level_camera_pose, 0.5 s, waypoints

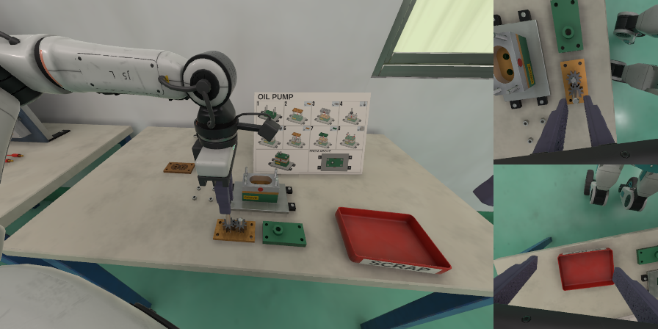R 370 156 112, -1 100 0, -92 -1 40, 128. L -47 306 246, 0 100 0, -7 0 -100, 28. Base. Head 24 38. Camera 429, 0 62 78, 100 0 0
R592539278499600500408499540128 L488576311500600500493500400028 B500500500 E500500

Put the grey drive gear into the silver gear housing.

L488585311500600500493500400028
